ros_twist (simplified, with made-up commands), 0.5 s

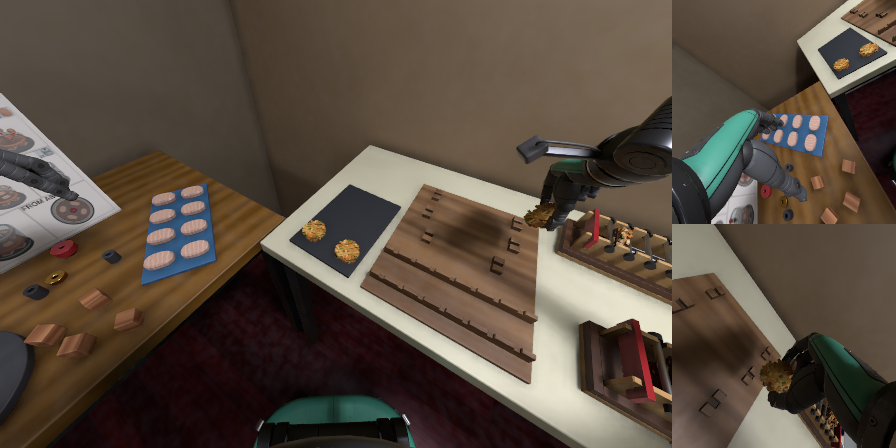R 430 -412 130, -9 -21 -97, 91 -42 1, 32, tips 16 14 124, 15 78 125, 6 44 67, -10 42 59, -22 41 53. L 346 394 220, 0 -1 -100, -90 43 0, 96, tips 15 12 123, 21 -106 124, 4 -106 125, -13 -107 122, -28 -104 102. Base. Camera 143 -3 424, 67 -2 -74, -3 -100 0

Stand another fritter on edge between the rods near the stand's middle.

right_twist: {linear: {x: -0.055, y: -0.219, z: 0.036}, angular: {x: -0.51, y: 0.28, z: -0.24}}
right_gripper: {position: 0.017}
right_thumb: {thumb_x: 0.000, thumb_y: 0.000, thumb_z: 0.000}
right_index: {index_x: 0.000, index_y: 0.000, index_z: 0.000}
right_middle: {middle_x: 0.000, middle_y: 0.000, middle_z: 0.000}
right_ring: {ring_x: 0.000, ring_y: 0.000, ring_z: 0.000}
right_little: {little_x: 0.000, little_y: 0.000, little_z: 0.000}
left_twist: {linear: {x: 0.000, y: 0.000, z: 0.000}, angular: {x: 0.00, y: 0.00, z: 0.00}}
left_gripper: {position: 0.096}
left_thumb: {thumb_x: 0.000, thumb_y: 0.000, thumb_z: 0.000}
left_index: {index_x: 0.000, index_y: 0.000, index_z: 0.000}
left_middle: {middle_x: 0.000, middle_y: 0.000, middle_z: 0.000}
left_ring: {ring_x: 0.000, ring_y: 0.000, ring_z: 0.000}
left_little: {little_x: 0.000, little_y: 0.000, little_z: 0.000}
cmd_vel: {linear: {x: 0.000, y: 0.000}, angular: {z: 0.000}}
